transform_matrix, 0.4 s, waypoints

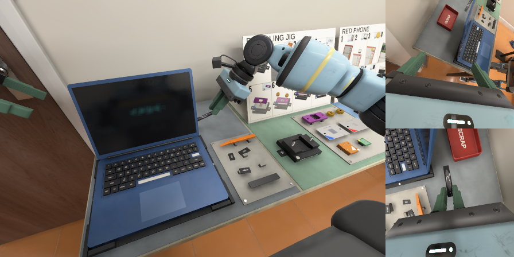R 605 -233 78, 12 47 -87, 99 -5 11, 14. L 634 230 188, -1 -71 -71, -97 -17 18, 110. Base. Head -19 44. Camera 228 -27 389, 69 -23 -69, -32 -95 0
right matrix: -0.005 0.992 0.125 0.605 0.879 -0.055 0.474 -0.233 0.477 0.112 -0.872 0.078; gripper: 0.014
left matrix: 0.248 -0.969 -0.006 0.634 -0.685 -0.171 -0.708 0.230 0.685 0.180 -0.706 0.188; gripper: 0.110
base: 0.000 0.000 0.000
head: -0.330 0.761

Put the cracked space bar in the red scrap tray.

right matrix: -0.111 0.993 0.043 0.673 0.783 0.061 0.620 -0.149 0.612 0.103 -0.784 0.060; gripper: 0.000
left matrix: 0.248 -0.969 -0.006 0.634 -0.684 -0.171 -0.709 0.231 0.686 0.180 -0.705 0.188
